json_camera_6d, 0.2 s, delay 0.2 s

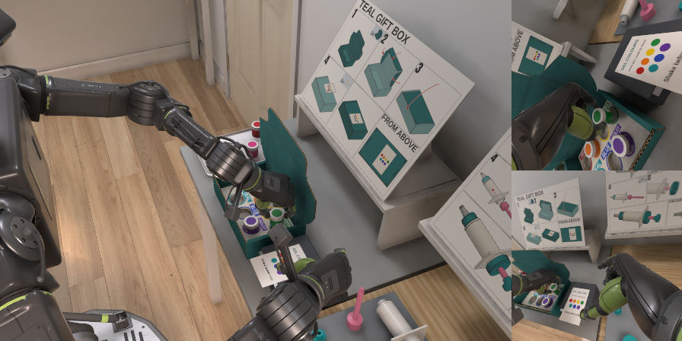R 96 156 894, -21 0 98, 96 -20 21, 64, tips 15 -6 124, 16 101 125, 6 44 74, -10 40 66, -21 39 59. L 49 101 1176, 2 53 85, -100 -3 5, 17, tips 15 -25 124, 15 -68 125, 7 -45 63, -10 -42 56, -22 -42 51. Base. Camera 951, -1 -73 -68
{"right": {"position": [0.096, 0.156, 0.894], "rotation": [-0.197, -0.980, -0.040, 0.957, -0.201, 0.210], "gripper": 0.064, "thumb": [0.015, -0.006, 0.124], "index": [0.016, 0.101, 0.125], "middle": [0.006, 0.044, 0.074], "ring": [-0.010, 0.040, 0.066], "little": [-0.021, 0.039, 0.059]}, "left": {"position": [0.049, 0.101, 1.176], "rotation": [-0.052, 0.850, -0.525, -0.998, -0.032, 0.047], "gripper": 0.017, "thumb": [0.015, -0.025, 0.124], "index": [0.015, -0.068, 0.125], "middle": [0.007, -0.045, 0.063], "ring": [-0.010, -0.042, 0.056], "little": [-0.022, -0.042, 0.051]}, "base": [0.000, 0.000, 0.000]}

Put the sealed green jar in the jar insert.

{"right": {"position": [0.097, 0.156, 0.893], "rotation": [-0.197, -0.980, -0.040, 0.957, -0.201, 0.210], "gripper": 0.064, "thumb": [0.015, -0.007, 0.124], "index": [0.016, 0.100, 0.125], "middle": [0.006, 0.044, 0.074], "ring": [-0.010, 0.040, 0.066], "little": [-0.021, 0.039, 0.059]}, "left": {"position": [0.053, 0.115, 1.186], "rotation": [-0.051, 0.855, -0.517, -0.998, -0.028, 0.052], "gripper": 0.001, "thumb": [0.016, -0.036, 0.122], "index": [0.016, -0.056, 0.122], "middle": [0.007, -0.044, 0.063], "ring": [-0.010, -0.042, 0.056], "little": [-0.022, -0.042, 0.051]}, "base": [0.000, 0.000, 0.000]}
